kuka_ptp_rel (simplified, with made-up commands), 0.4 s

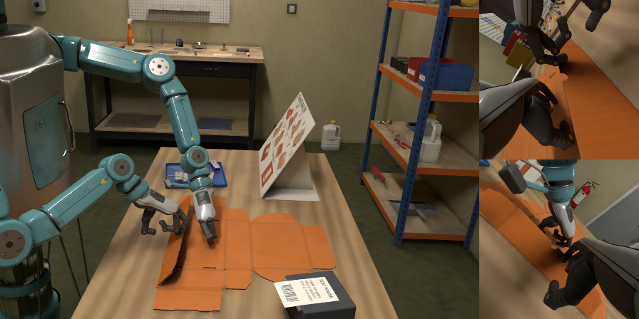R joints 17 9 -48 110 -11 -84 44, 407 -33 44, 1 -1 -100, 100 9 1, 28, tips 16 18 106, 16 78 109, 6 43 74. L joints 88 10 -139 71 12 2 73, 515 27 0, 18 1 -98, -28 96 -4, 26, tips 17 -18 106, 16 -75 107, 6 -44 74. Torso joints 358. Base. Camera 596 -995 657, 0 93 -38, 100 2 4

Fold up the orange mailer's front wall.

R: PTP_REL {A1 0.70, A2 0.51, A3 1.01, A4 -4.72, A5 1.03, A6 5.08, A7 -0.03}
R: GRIP(27.2)
R: SET_index({index_x 0.6, index_y -2.4, index_z -0.4})
L: PTP_REL {A1 -0.09, A2 -0.20, A3 -0.12, A4 -0.45, A5 0.08, A6 0.30, A7 0.08}
L: GRIP(28.8)
